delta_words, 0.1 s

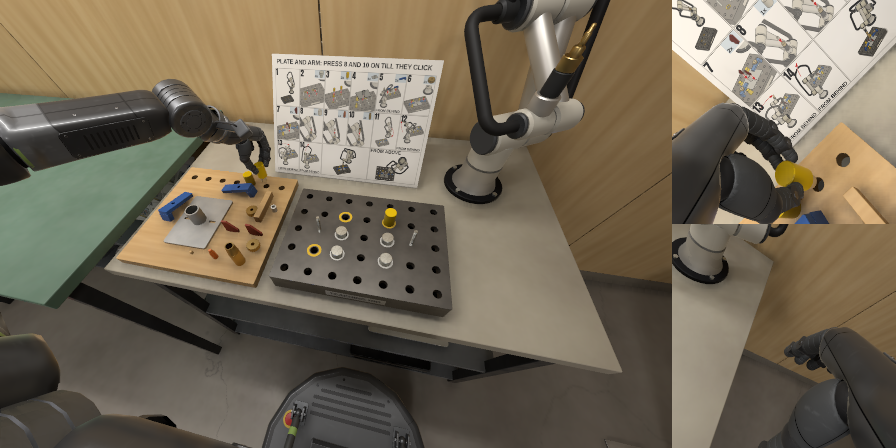R 469 252 101, 0 100 0, 37 0 93, 96, tips 15 -12 123, 21 106 124, 4 106 125, -13 107 122, -28 104 102. L -211 399 489, 0 100 0, -42 0 -91, 18, tips 15 -30 124, 23 -63 125, 6 -63 126, -10 -41 59, -21 -40 54. Base. Head 12 44. Camera 494, -3 80 60, 100 3 0

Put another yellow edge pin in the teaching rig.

R right 0t500500500 L right 14 up 53 near 9 cw 1 close 15t501483495i499507498m500508496r500499498l500499498 B500500500
